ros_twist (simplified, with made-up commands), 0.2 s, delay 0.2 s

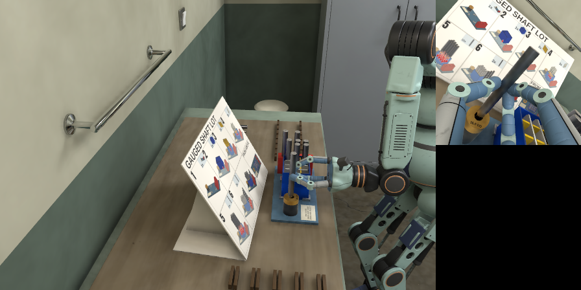R 513 209 150, 94 -33 0, -33 -94 10, 8, tips 0 -20 146, 1 6 144, -9 5 142. Base. Camera 873 1107 750, -15 -87 -47, -98 18 -3

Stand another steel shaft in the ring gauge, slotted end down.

twist: {linear: {x: -0.017, y: 0.006, z: -0.018}, angular: {x: -0.07, y: -0.22, z: 0.01}}
gripper: {position: 0.012}
thumb: {thumb_x: 0.000, thumb_y: 0.000, thumb_z: 0.000}
index: {index_x: 0.000, index_y: 0.000, index_z: 0.000}
middle: {middle_x: 0.000, middle_y: 0.000, middle_z: 0.000}
cmd_vel: {linear: {x: 0.000, y: 0.000}, angular: {z: 0.00}}
